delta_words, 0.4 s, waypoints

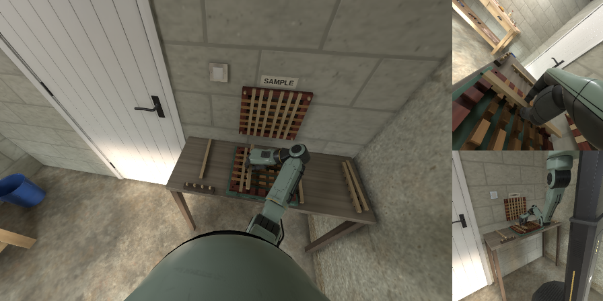R 126 719 510, -24 94 26, -93 -29 20, 2, tips 19 41 148, 21 70 150, 9 54 76, -14 51 68. Base. Head 1 49. Camera 796, 0 76 66, 100 0 0

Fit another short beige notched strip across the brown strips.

R down 5 tipaway 0 close 2t501512497i502488496m500500500r500500501 B500500500 E500501
